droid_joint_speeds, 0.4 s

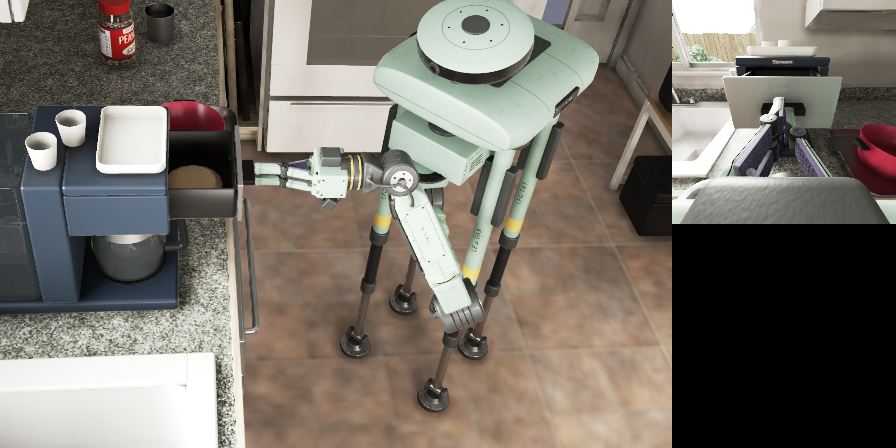R joints -50 89 27 107 92 62 165, 722 -65 245, 70 -72 0, -72 -70 0, 0. Torso joints 397. Camera 1635 681 1261, -61 -39 -69, -61 79 10

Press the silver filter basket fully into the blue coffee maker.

[0.17, 0.08, 0.17, -0.15, 0.16, -0.13, -0.02, 1.00, 0.000]
